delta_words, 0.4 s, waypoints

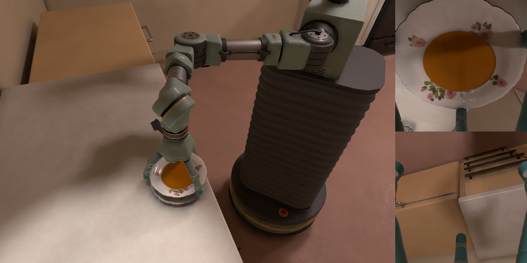R 72 349 1106, 0 100 0, -45 0 -89, 142, tips 0 -82 147, 71 41 147, -71 41 147. L -46 625 459, 0 100 0, 33 0 94, 142, tips 0 82 145, 76 -43 143, -75 -43 143. Camera 1586, 1 71 70, 100 -1 0

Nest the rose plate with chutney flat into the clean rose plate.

R right 0 L left 1 down 14 near 1 tipaway 0 close 2t500493502i488505505m512507505
